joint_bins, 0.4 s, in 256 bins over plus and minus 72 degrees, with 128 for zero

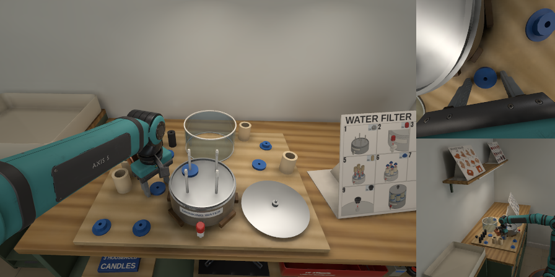R joints 30 -3 110 0 72 -65, 544 -277 35, 0 0 -100, -57 82 0, 64. Camera 65 -326 573, 77 -19 -61, -23 -97 1

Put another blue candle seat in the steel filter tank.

128 128 128 128 128 128 97
